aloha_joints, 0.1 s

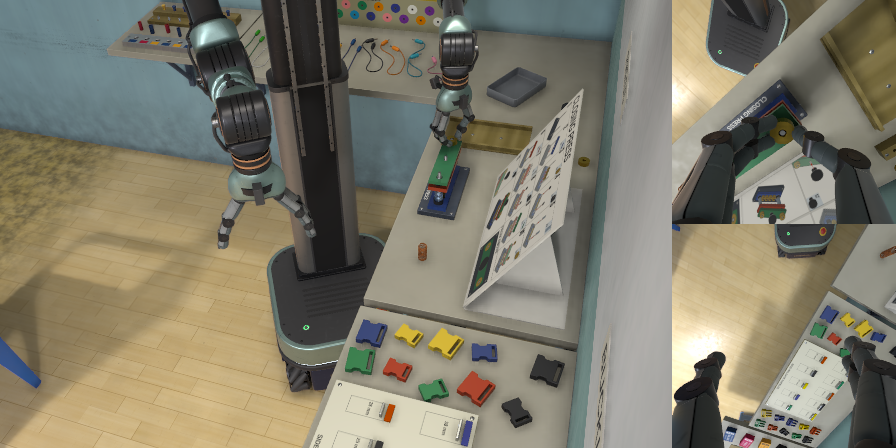R joints 45 -8 67 -6 -112 -87, 620 -169 322, 0 0 -100, 0 100 0, 126, tips 0 -75 146, 12 74 147, -12 74 147. L joints -45 25 127 17 -80 -57, 184 305 122, -1 0 -100, -31 95 0, 16, tips 0 17 145, 12 -15 146, -12 -17 146. Torso joints 900. Base. Camera 1468 -152 1102, -73 9 -68, 19 98 -8
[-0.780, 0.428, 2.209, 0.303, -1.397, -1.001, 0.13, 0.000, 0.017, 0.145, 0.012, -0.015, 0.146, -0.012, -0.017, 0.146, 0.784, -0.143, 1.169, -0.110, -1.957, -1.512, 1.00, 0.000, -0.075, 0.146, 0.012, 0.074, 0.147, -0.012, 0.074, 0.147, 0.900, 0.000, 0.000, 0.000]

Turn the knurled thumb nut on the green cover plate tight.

[-0.780, 0.430, 2.212, 0.306, -1.392, -1.481, 0.01, 0.000, -0.003, 0.136, 0.012, -0.002, 0.140, -0.012, -0.002, 0.140, 0.784, -0.142, 1.170, -0.109, -1.957, -1.512, 1.00, 0.000, -0.075, 0.146, 0.012, 0.074, 0.147, -0.012, 0.074, 0.147, 0.901, 0.000, 0.000, 0.000]
